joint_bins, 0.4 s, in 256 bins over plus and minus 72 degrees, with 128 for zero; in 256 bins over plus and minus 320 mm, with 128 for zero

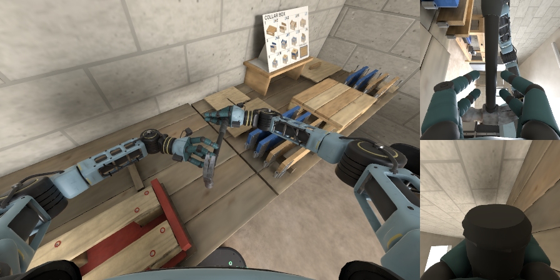R joints 68 31 -89 63 2 46 -112, 606 -2 180, 21 98 -5, -3 -4 -100, 0, tips 18 23 127, 19 32 141, -19 12 140, -19 -11 140. L joints 45 42 -67 92 -28 60 -100, 409 -9 176, -26 -97 -1, -1 0 100, 34, tips 19 25 131, 19 -25 131, -19 -25 131, -19 25 131. Torso joints 709. Base. Head 0 50. Camera 132 0 592, 63 0 -77, 0 -100 0

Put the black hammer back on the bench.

128 128 128 128 128 128 128 0 128 128 128 128 128 128 128 128 128 128 128 128 128 128 128 128 128 128 128 40 128 124 128 128 132 128 128 131 128 128 125 128 128 128 128 128 128 128
